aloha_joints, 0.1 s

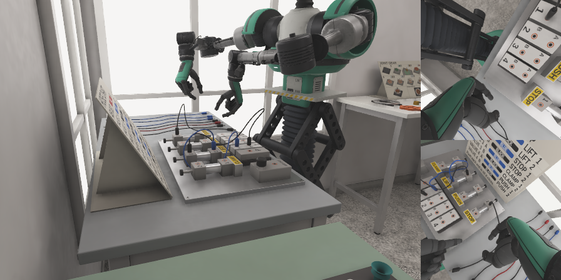R joints 56 68 -55 121 83 -85 43, 361 -208 182, -53 10 -84, 84 18 -50, 15, tips 15 26 125, 15 67 125, 6 44 74, -10 40 66, -21 39 59. L joints 77 9 -96 113 -111 78 73, 291 -133 116, 53 -47 -71, 66 -29 69, 15, tips 15 -26 124, 15 -67 125, 7 -43 74, -10 -40 66, -21 -39 59. Torso joints 351. Base. Camera 929 802 365, -50 -80 -31, -85 53 0
[1.346, 0.165, -1.670, 1.970, -1.937, 1.354, 1.280, 0.15, 0.015, -0.026, 0.124, 0.015, -0.067, 0.125, 0.007, -0.043, 0.074, -0.010, -0.040, 0.066, -0.021, -0.039, 0.059, 0.976, 1.193, -0.961, 2.107, 1.453, -1.492, 0.743, 0.15, 0.015, 0.026, 0.125, 0.015, 0.067, 0.125, 0.006, 0.044, 0.074, -0.010, 0.040, 0.066, -0.021, 0.039, 0.059, 0.351, 0.000, 0.000, 0.000]

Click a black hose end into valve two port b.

[1.348, 0.167, -1.673, 1.995, -1.948, 1.359, 1.303, 0.15, 0.015, -0.025, 0.125, 0.015, -0.067, 0.125, 0.007, -0.043, 0.074, -0.010, -0.041, 0.067, -0.021, -0.039, 0.059, 0.974, 1.210, -0.957, 2.139, 1.454, -1.488, 0.759, 0.15, 0.015, 0.026, 0.125, 0.016, 0.067, 0.126, 0.006, 0.044, 0.074, -0.010, 0.040, 0.066, -0.021, 0.039, 0.059, 0.351, -0.022, 0.001, 0.043]
